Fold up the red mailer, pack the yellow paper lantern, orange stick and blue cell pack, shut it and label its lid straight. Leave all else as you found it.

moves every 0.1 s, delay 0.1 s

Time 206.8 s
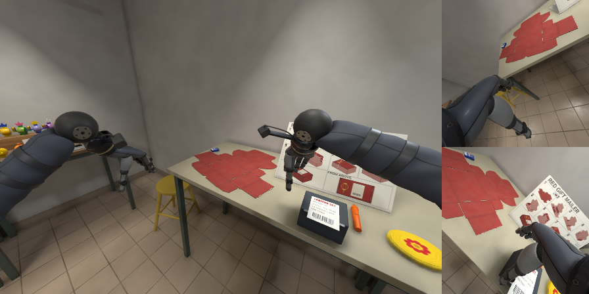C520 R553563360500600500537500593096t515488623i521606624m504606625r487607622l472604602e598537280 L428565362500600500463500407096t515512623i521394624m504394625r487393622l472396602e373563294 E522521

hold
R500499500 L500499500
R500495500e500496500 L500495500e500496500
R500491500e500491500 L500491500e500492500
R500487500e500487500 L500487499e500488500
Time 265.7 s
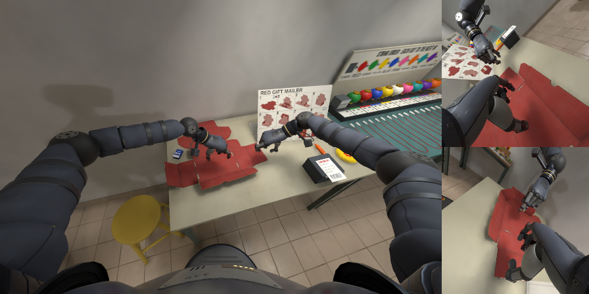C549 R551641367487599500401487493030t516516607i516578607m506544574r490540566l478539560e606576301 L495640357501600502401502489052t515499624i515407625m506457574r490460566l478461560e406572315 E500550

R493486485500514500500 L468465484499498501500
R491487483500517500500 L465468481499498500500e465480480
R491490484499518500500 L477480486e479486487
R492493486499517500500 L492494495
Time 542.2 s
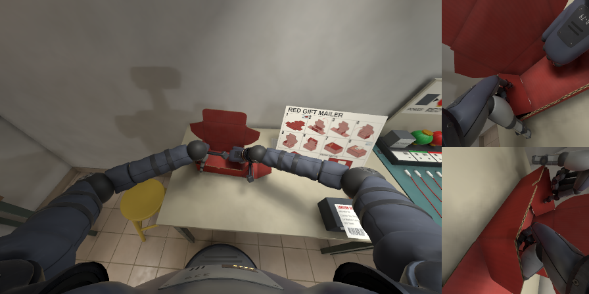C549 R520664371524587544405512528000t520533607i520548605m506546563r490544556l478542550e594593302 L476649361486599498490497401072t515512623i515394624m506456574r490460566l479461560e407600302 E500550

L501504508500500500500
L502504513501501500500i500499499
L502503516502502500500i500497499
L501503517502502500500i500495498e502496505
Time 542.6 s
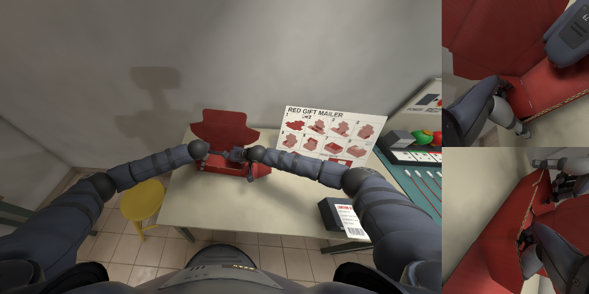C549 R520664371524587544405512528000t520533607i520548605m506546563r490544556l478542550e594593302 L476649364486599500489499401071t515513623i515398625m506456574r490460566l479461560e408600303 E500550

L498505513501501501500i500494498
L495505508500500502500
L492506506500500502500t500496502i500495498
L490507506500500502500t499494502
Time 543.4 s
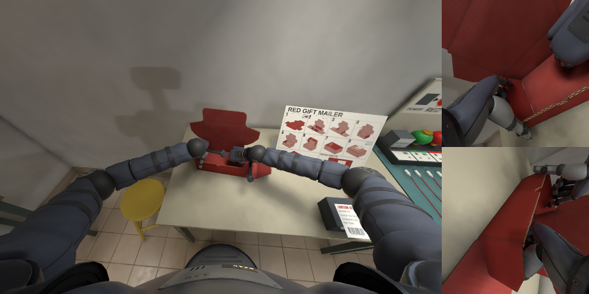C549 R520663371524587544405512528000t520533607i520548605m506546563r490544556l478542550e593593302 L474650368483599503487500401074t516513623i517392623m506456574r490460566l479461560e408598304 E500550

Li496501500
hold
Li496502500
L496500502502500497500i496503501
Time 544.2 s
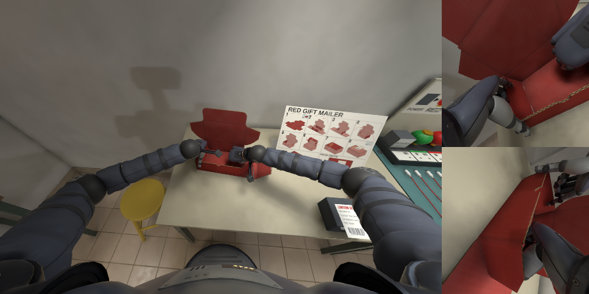C549 R520663371524587544405512528000t520533607i520548605m506546563r490544556l478542550e594593302 L474648367496600505485505401069t514509624i515394624m506456574r490460566l479461560e403598300 E500550

L494503504497500483500t500499500i497502500
L495506503t500500499
L496510502499499500500t500501500
L497512502500498506500
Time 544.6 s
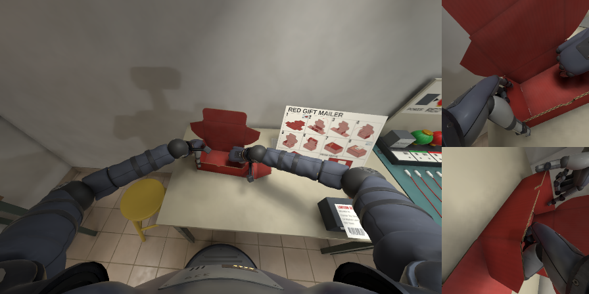C549 R521664371524587544405512528000t520533607i520548605m506546563r490544556l478542550e594593302 L473648367514599503485505401069t515509624i515394623m506456574r490460566l479461560e396599295 E500550

L497513502500498509500t500501500
L497511502e505499504
Li497504501
L497509502498499501500t501499500i498505501
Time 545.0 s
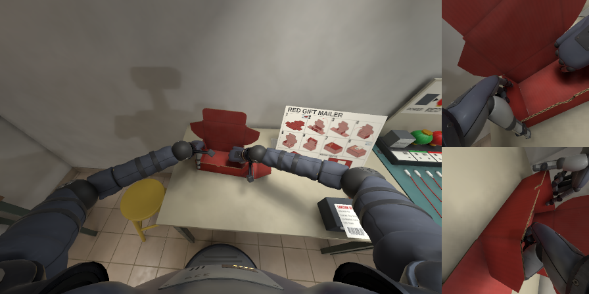C549 R520664371524587544405512528000t520533607i520548605m506546563r490544556l478542550e593593302 L473650367506600505485506401072t514512623i515393623m506456574r490460566l479461560e398599297 E500550

Li498507502m500501501
Li498507502
L497509502t501499500i498508502
hold
Lt500498500i497508501
Lt500497500i497507501
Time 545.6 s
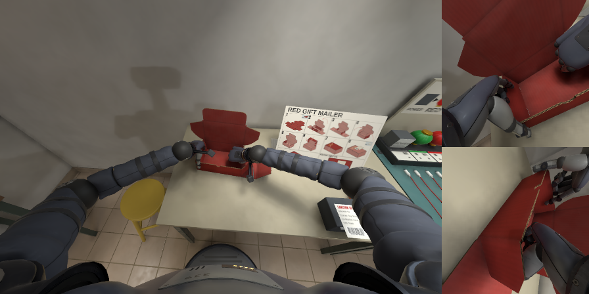C549 R520664371524587544405512528000t520533607i520548605m506546563r490544556l478542550e593593302 L473650367506600505485506401067t515510623i516400625m506457573r490460566l479461560e398599297 E500550

hold
Li497506501m500500502
hold
Li497507501
Lm499499502
Li498507501
hold
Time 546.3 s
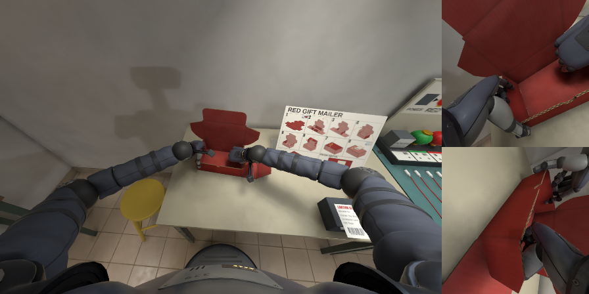C549 R520664371524587544405512528000t520533607i520548605m506546563r490544556l478542550e593593302 L473650367506600505485506401064t516509623i515402625m506457574r490460566l479461560e398599297 E500550

Li498506501
hold
hold
Lm500499503
hold
Lm501499503
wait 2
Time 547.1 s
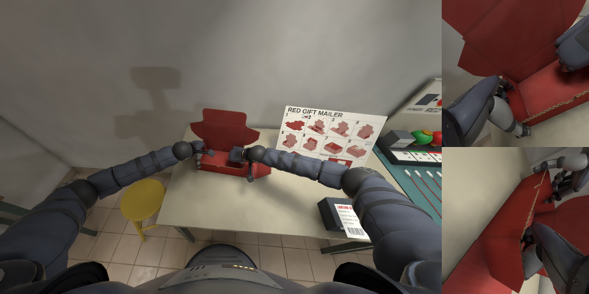C549 R520664371524587544405512528000t520533607i520548605m506546563r490544556l478542550e593593302 L473650367506600505485506401063t516509623i515405626m506456574r490460566l479461560e398599297 E500550

hold
Li498503500m500500503
hold
Li498502500
Lm499500503
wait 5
Li499502500
hold
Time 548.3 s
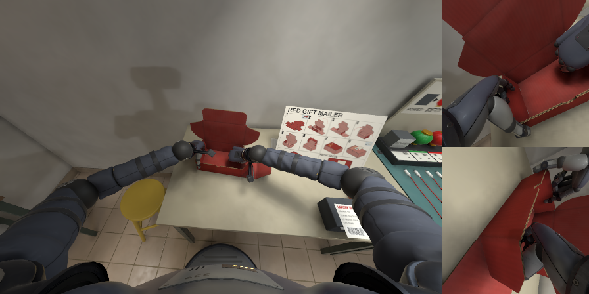C549 R520664371524587544405512528000t520533607i520548605m506546563r490544556l478542550e593593302 L473650367506600505485506401063t516509623i515405626m506457574r490460566l479461560e398599297 E500550

L497510502498499501500m500499503
L497513501499499504500
R503516500 L497515501499499506500
R501510500 L497517501498498506500
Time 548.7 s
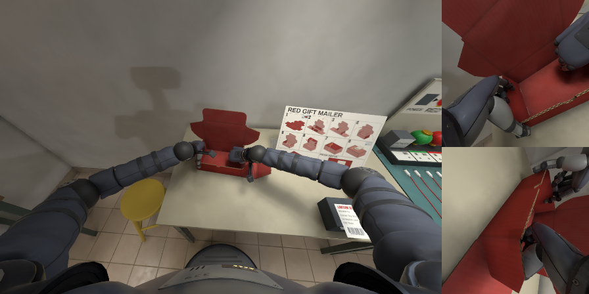C549 R521664371524587544405512528000t520533607i520548605m506546563r490544556l478542550e593593302 L473650367502600507485507401063t516509623i516405626m506457574r490460566l479461560e399599297 E500550

R499504501500500500500 L497519500498498506500
R498500502 L497521499498499506500
R498499502 L496522498497499505500m500499504
R498499502 Li497501500
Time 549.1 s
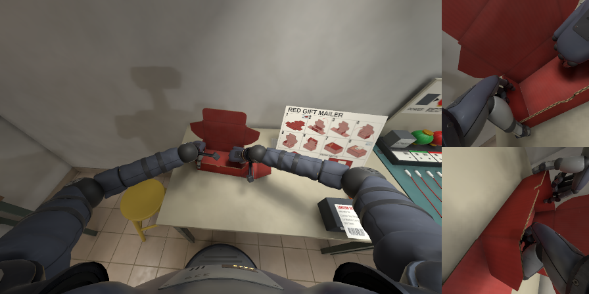C549 R521663370525587543405513528000t520534608i520548606m506546563r490544557l478542550e593593302 L472650367494599510485509401062t515509623i517406626m506457573r490460566l479461560e401600298 E500550

hold
Li498499500m500500504
Lt500501501i501490499m500500501
Lt500502500i502488498r500500502
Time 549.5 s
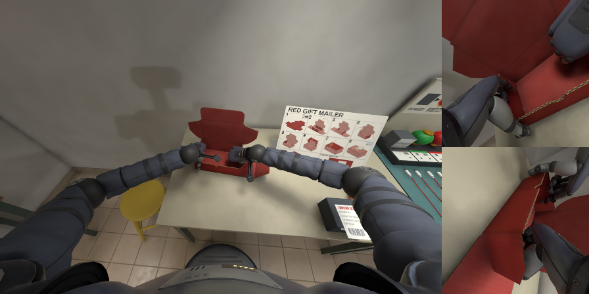C549 R520663370524587543405513527000t520534608i520547606m506546563r490545557l478542550e594593301 L472653366492599508485507401063t516509623i513406626m506457577r490460565l479461560e402600297 E500550

Lt501500500
Lt501498500m500500499
Lt500497501r500500502
R500501502 Lt500497501i500499500m501500499
Lt500497501m501500499r500500503
Lm501500498
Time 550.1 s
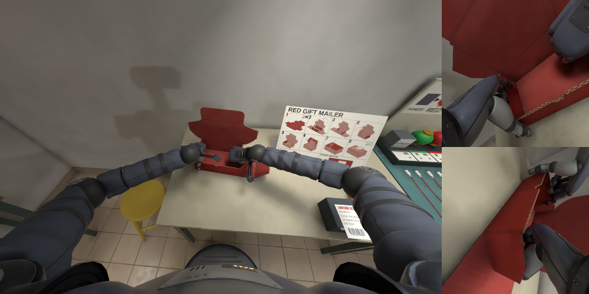C549 R520663370525587543405513527000t520534608i520547606m506546563r490545557l478542550e594593302 L472653366492599508485507401069t516510623i515395624m506456576r490460565l479461560e402600298 E500550

Lt500499500
Lr499499503
Lm500501498
Lt500499500r499499504
hold
Lt500499500
Lm501501499
hold
hold
hold
Lr500498504
hold
hold
hold
Lm501501498
hold
Lr500498505
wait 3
Lr499499505
hold
hold
Lm501502499
hold
R500502502
R500508502 Lm501501499
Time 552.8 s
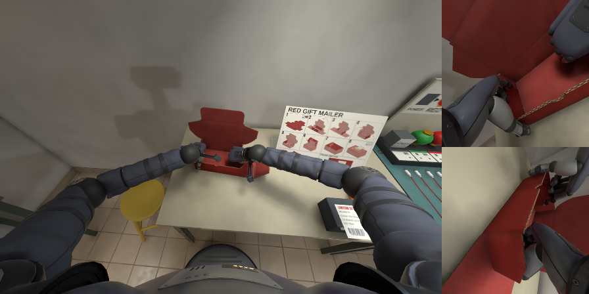C549 R520663370525587543405513527000t520534608i520547606m506546563r490545557l478542550e594593302 L472653366492599508485507401066t516508623i515396624m506457574r490460566l479461560e402600298 E500550

R500514502 Lt499499500
R500518501
R501521501
R503521500 L497513500
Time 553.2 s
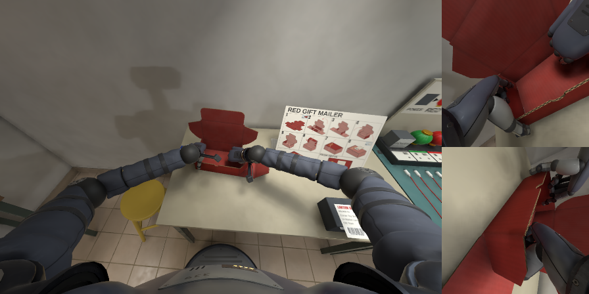C549 R520664371524586545405512528000t520534608i520547605m506546563r490544557l478542550e593594302 L472653367491599508485507401066t515507623i515396624m506457575r490460566l479461560e402600299 E500550

hold
R503516500 Lt501500500
Lm500500499r500500504
hold
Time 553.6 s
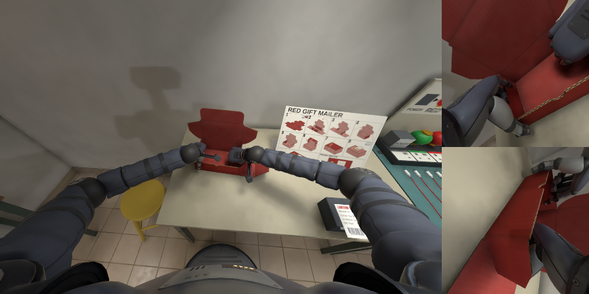C549 R520665371525586544405513528000t516534607i520548605m506546563r490545557l478542550e592594302 L472653367492599508485507401065t516507623i515396624m507457574r490459566l479461560e403600299 E500550

Lr500500503
hold
R502517499 L498511500
R502518499 L498505500499500499500m500499500
L499500501500499501500m500499501r500501503
L499497503500498506500r500501502
L498495506500497509500
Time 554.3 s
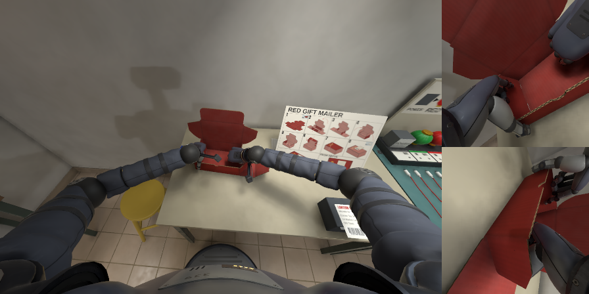C549 R520665371525586544405513528000t516534607i520548605m506546563r490545557l478542550e592594302 L472652366489599508486506401066t516507623i516396624m506456574r490460569l479461560e403600299 E500550

L497493508500499505500i499498499r500500499
L497493508499501498500r500500498
L495495507498502492500i498497498
L495497505498502490500i497496498r500500498
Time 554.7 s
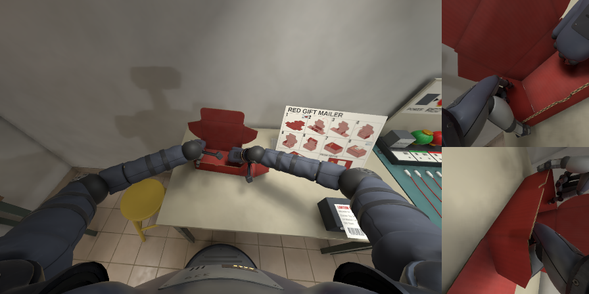C549 R520665371524586544405513528000t516534607i520548605m506546563r490545557l478542550e592594302 L471649368486599508485506401066t517507623i517397625m506456574r490460568l479461560e404599301 E500550

L497499504499501493500i497495498
hold
Li497495497
Li497496498
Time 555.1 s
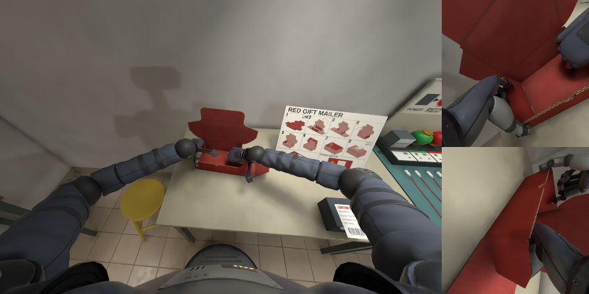C549 R520665371524586544405512528000t516534607i520548605m506546563r490545557l478542550e592594302 L470648368494600507484506402067t517508623i516395624m506456574r490460567l479461560e400598299 E500550

hold
Li497496498
hold
hold
Li497496498
hold
hold
Li497497498
hold
hold
Li497497498
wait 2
Lt499499500
L497502504499500497500
L495502504497501492500
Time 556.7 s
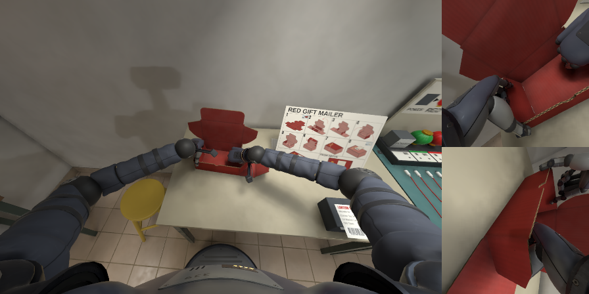C549 R520665371524586544405513528000t516534607i520548605m506546563r490545557l478542550e592594302 L470648368494600507483506402068t516508623i515395624m506456574r490460567l479461560e400598299 E500550

L494504504497501491500
L494507503498500496500
L495510502499500501500
L496512502
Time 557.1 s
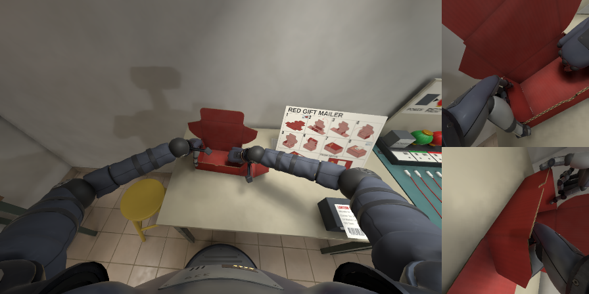C549 R520665371525586544405513528000t516534607i520548605m506546563r490545557l478542550e592594302 L470648368504600505482505402068t516508623i515394624m506456574r490460567l479461560e397598296 E500550

L496513502499499503500e501501501
L496513501499498503500e501501501
L497512501499498502500i497498498
L497512501i497499498m500501501
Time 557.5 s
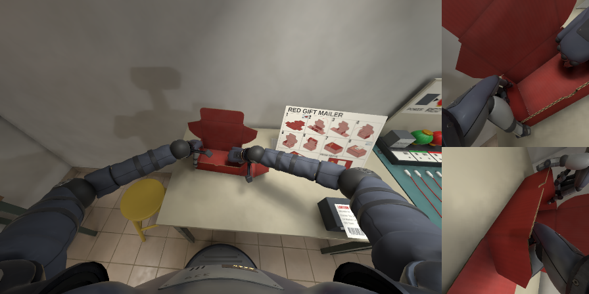C549 R520665371525586544405513528000t516534607i520548605m506546563r490545557l478542550e592594302 L469650368500600506481506402068t516508623i515393623m506456573r490460567l479461560e397598297 E500550

L497511501498499501500
Li497498498m500501502
hold
Li497497498m500501503
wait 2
Li497496497
Lm499501503
hold
Li497496497
hold
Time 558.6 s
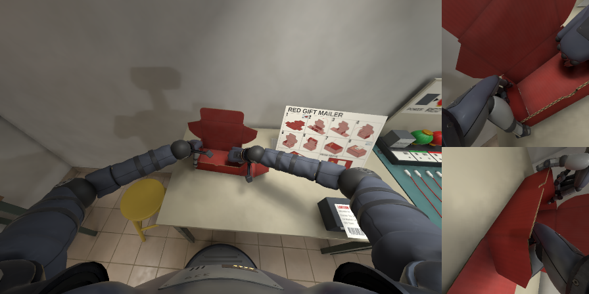C549 R520665371525586544405513528000t516534607i520548605m506546563r490545557l478542550e592594302 L469650368499600506481506402067t516508623i515393623m506457574r490460567l479461560e397598297 E500550

Lm500500503
Lt500499500i497495497
Li497495497
L497512501i497495497
L497514500i497495497m501500503
L497517500498498501500i497495497
R503519499 L497520499498498502500
L497522498m500500504
L497524498497499502500
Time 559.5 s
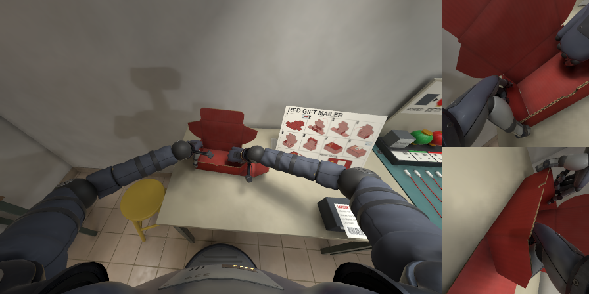C549 R520665372525586544405513528000t516534607i520548605m506546563r490545557l478542551e592594303 L469651369498600508482507402068t516508623i516393623m507457572r490460567l479461560e398598297 E500550

L497526497i496494496
L497527497m500501505
R503520499 Lm499501506
Li496494496
hold
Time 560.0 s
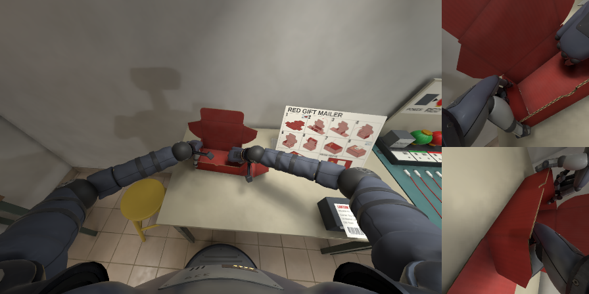C549 R520665372525586544405513528000t516534607i520548605m506546563r490545557l478542551e592594303 L469651369498600509481508402068t516508623i516393623m507456572r490460567l479461560e398599297 E500550

hold
Li495494496m499501507
Lt501500501
Li495493496
Lm499502507
Li494493496
Lm500502508
Lt500498500
hold
Li494495496
Lt500498500
Li493495496m499501508
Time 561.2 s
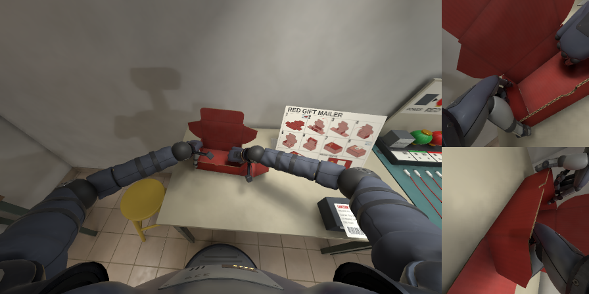C549 R520665372525586544405513528000t516534607i520548605m506546563r490545557l478542551e592594303 L469651369498600509481508402069t517508623i516392623m506457573r490460567l479461560e398599297 E500550

Li493495496
hold
Lm500501509
Lm500500509
R502517499
R500511500500500500500 Lt499499501i492495496
R500506500
R499502501
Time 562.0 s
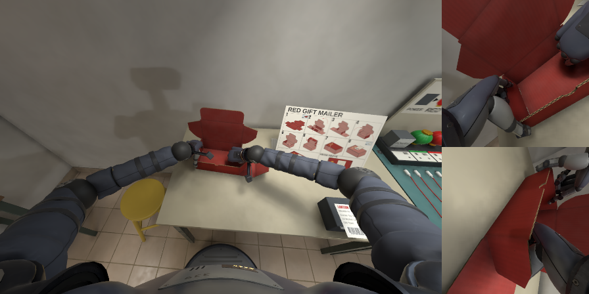C549 R520665372526586544405514528000t516534607i520548605m506546563r490545558l478542551e592594303 L469651369498600509481508402068t516509623i516393623m506458573r490460567l479461560e398598297 E500550

R499500501
R499498502
Lt499498500m499499510
R498499502 Li492494495
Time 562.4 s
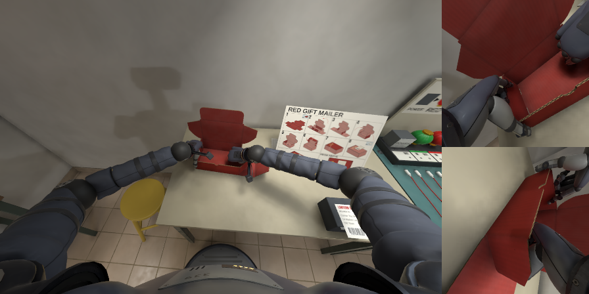C549 R520664371526586544405514528000t516534608i520548606m506546564r490545558l478542551e592594302 L469650369498600509480509402068t516509623i516393623m506458573r490460567l479461560e397598296 E500550

Lm499498510
Ri503486488
Li491494495
hold
hold
Lm499497510
Li491493495
hold
hold
L498527496495498502500i490493494m499497511
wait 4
Lm499496511
Li489494494
L498526497
L499522498
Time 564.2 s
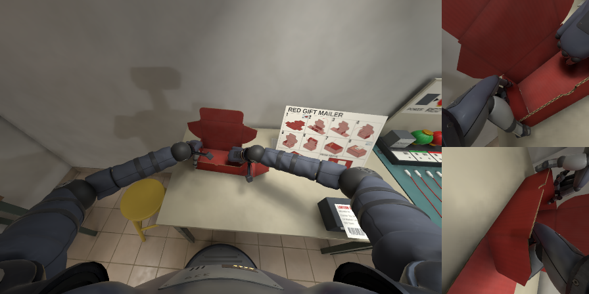C549 R520664371526586544405515528000t516534608i520548606m506546564r490545558l478542551e592594302 L469651368498600509481509402068t516508623i516393623m506457573r490460567l479461560e397598296 E500550

L499517499
L499513500
L499509501m500497511
L499509501t500502501
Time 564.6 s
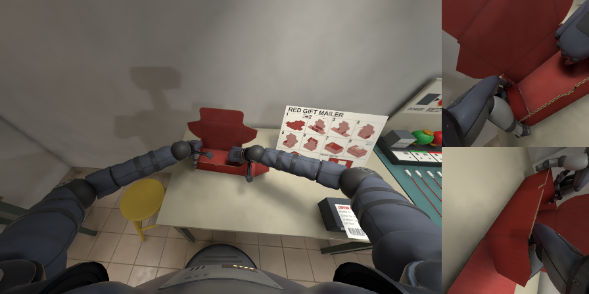C549 R520664371526586544405514528000t516534608i520548606m506546564r490545558l478542551e593594302 L469650368498600507481507402068t515508623i516392623m506457574r490460567l479461560e397598296 E500550

Lt500503501i489495495
Lt500503500i489496495
Lt500501500
R499500500
Li489497496m499496509
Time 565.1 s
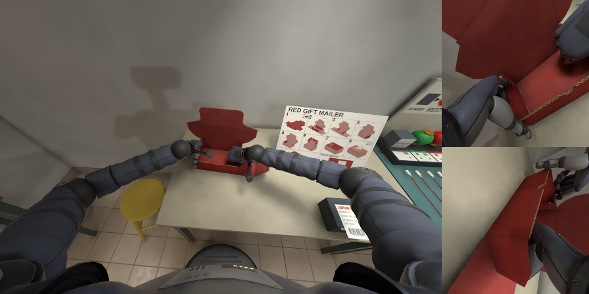C549 R520664371526586544405514528000t516534608i520548606m506546564r490545558l478542551e593593302 L469650367497600506480505402075t515514622i515391622m507458575r490460567l479461560e397598296 E500550

L499509501
L499506500t500497501m499496508
L500504499i490497496
L500504500i490498496
L500504500t500498501m500497507
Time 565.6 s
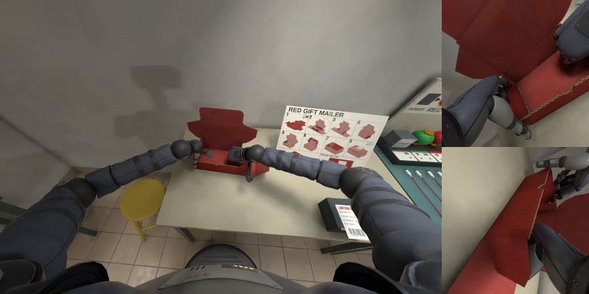C550 R520664370526586544405514528000t516534608i520548606m506546564r490545558l478542551e593593301 L469650367497600505480505402074t515513623i514391622m506457576r490460567l479461560e397597296 E500550

Li491498497m500497506
Lt501497501
Li491499497m500498505
hold
Rt504524485i503486487 L499504500
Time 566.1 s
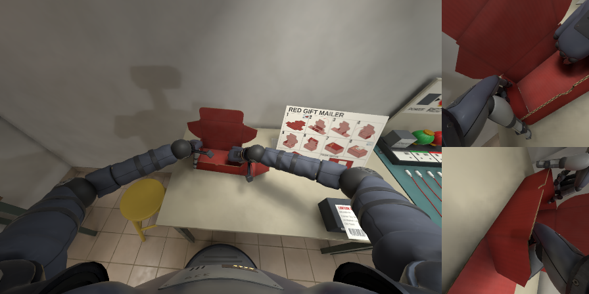C550 R520664370526586544405514528000t516534608i520548606m506546564r490545558l478542551e593593301 L469650367497600505480504402074t515513623i514391622m506456576r490460567l479461560e398597296 E500550

L499501500t501497501i492499497m500498504
L500499500500498502500
L500500500501497506500i494499498m500499503
L501501500502498509500
L501504500502498507500i497498498m500499502
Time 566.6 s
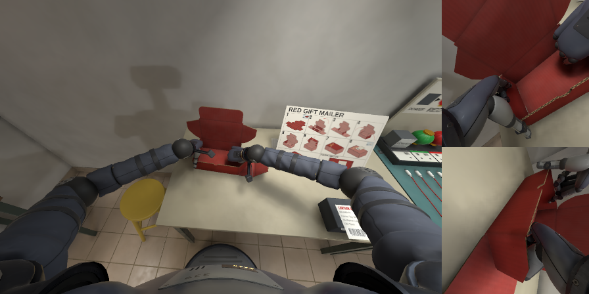C550 R520663370526586544405514527000t516534608i520548606m506546563r490545558l478542551e593593301 L469649366493600505481504402073t515512623i511393622m506455578r490460567l479461560e399597297 E500550

L499507499i498498498
L498509498i499498498m500500499
L497511498499499500500i500498499
L497510498t502498501i501498499m499501498
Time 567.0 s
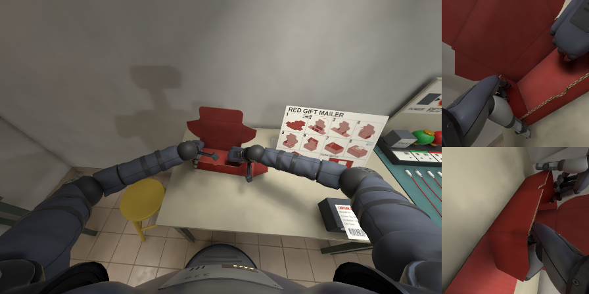C550 R520664370526586544405514527000t516534608i520548606m506546563r490545558l478542551e592593301 L469650367487599508482505402073t515512623i510392622m506454578r490460567l479461560e401598298 E500550

Li502498499m499501498
Li502498499
Li502497499m500502498
Lt500500499m500502498
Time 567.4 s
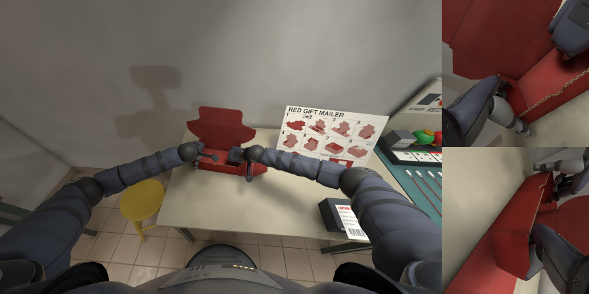C550 R520664370526586544405515527000t516534608i520548605m506545563r490545558l478542551e592593301 L469652366487599507482505402071t516511624i513393623m505455575r490460567l479461560e401599297 E500550

Li501497498
Lt499501499m501501498
Lt499502500i500497498
hold
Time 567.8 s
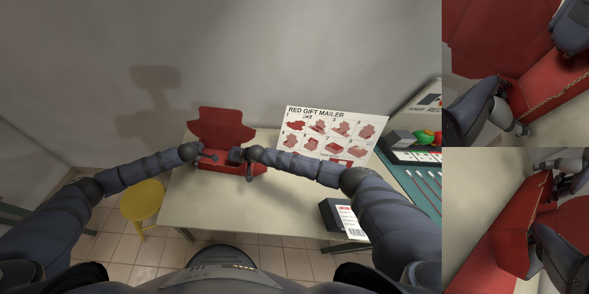C550 R520664370526586544405515527000t516534608i520548605m507545563r490545558l478542551e593593301 L469652366487599507482505402071t517511623i515393623m505457574r490460567l479461560e401599297 E500550

Lt499500500
hold
R501501501 Li500496498m501501500
R501504501 Lt501499500
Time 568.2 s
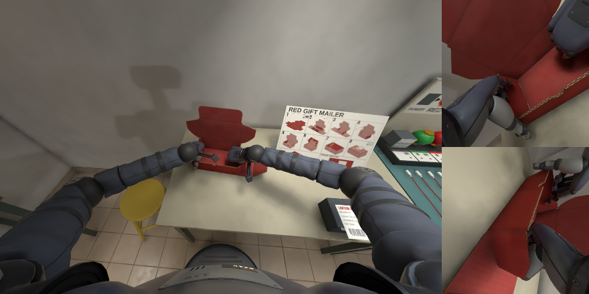C550 R520664370526586544405515527000t516534608i520548605m507545563r490545558l478542551e593593301 L469652366487599507482505402073t514513623i515393623m506457573r490460567l479461560e401599297 E500550

R501507500 Lm501500500
R501510500
R502513500 Li499496498
R503514500 Lt501499501
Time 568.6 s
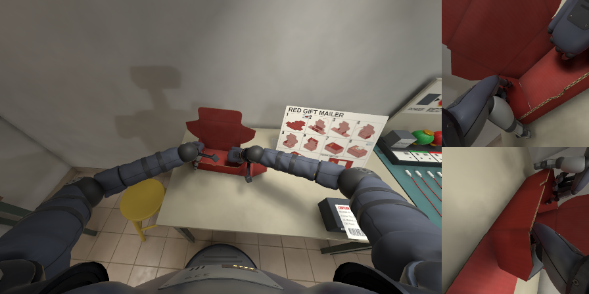C549 R519665371525586545405514527000t516534608i520547605m507545563r490545557l478542550e592594302 L469652366487599507482505402072t515512622i516392623m507457574r490460567l479461560e401599298 E500550

R503516499t504524484i503487491 Lt500500501m500500501
R503517499
Li498498498m499500501
R504517499
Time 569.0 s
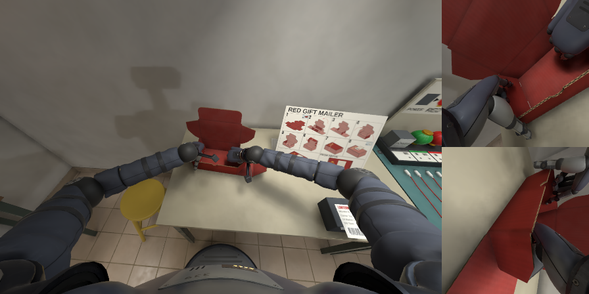C549 R519665372525585546405514527000t517534607i520547604m507545563r490545557l478542550e591595302 L469652367487599507482505402074t515514623i516391623m507457575r490460567l479461560e401599298 E500550

hold
Lt500498501
Lm500499499
L499502503498500499500i498499499
R504518499 L499497504493500499500e499491506
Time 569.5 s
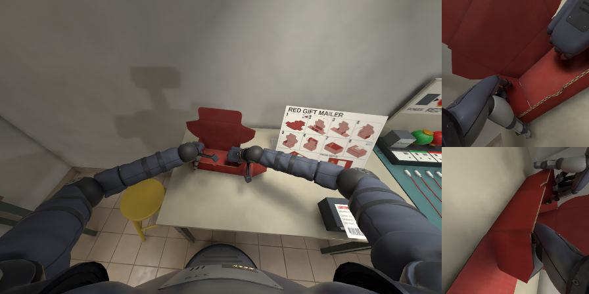C549 R519665372525585546405514527000t517534607i520547604m507545563r490545557l478542550e592595302 L469652367487599507482504402073t515512623i516392623m506456574r490460567l479461560e401599298 E500550

L498493504489500498500t499499500
L498493505488502498500
L497495505489503499500i498498498
L497496505490504500500t500501500m500500501
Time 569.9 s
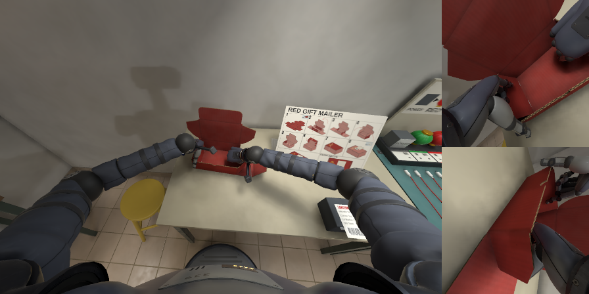C549 R519665372525585546405513527000t517534607i520547604m507545563r490545557l478542550e591595302 L469649367489599493479491403072t515511623i515393623m506456574r490460567l479461560e401596301 E500550

L497496505490504500500t501500500i497499498
L497497506490505500500
L497497506491506500500t500498501i497500499
L497498506491506500500i498500499
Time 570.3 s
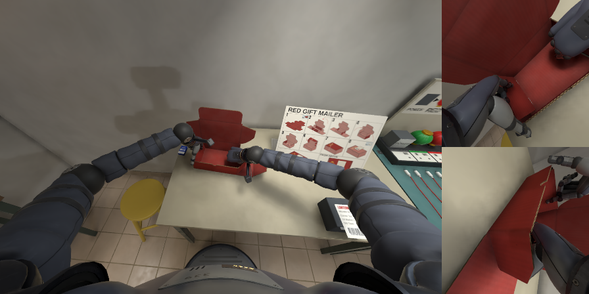C549 R519665372525585546405513527000t517534607i520547604m507545563r490545557l478542550e591595302 L467647367487597480472477407071t515511623i515394623m506456575r490460567l479461560e403592305 E500550

L497498507492506500500t499496501i499504501
L496499507493509499500t500495501i500502501
L495500507494512498500t500490502i500507502m500501498r500499498l500500499
L496502507495514499500t500483502i500514503m500500497r500500497l501500497
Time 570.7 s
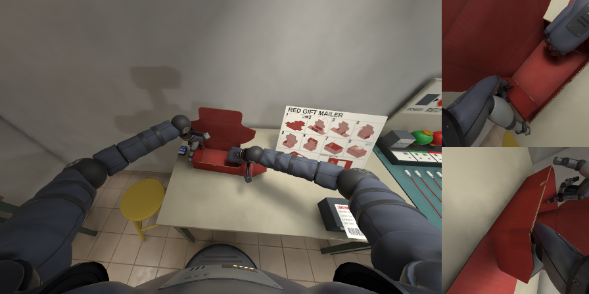C549 R519665372525585546405513527000t517534607i520547604m507545563r490545557l478542550e591595302 L466646369485595471460468414065t515506624i515397625m506456575r490460567l479461560e405589307 E500550

L497502507497515501500t500484502i500515504m500500497r500500497
L498502506497515501500t501479500i500522503m500500497r500500497l501499497
L498502506498515501500t501488499i500515502m500500497r500500497l501500497
L497503506499515501500t501489499i500516501m500500497r500500497
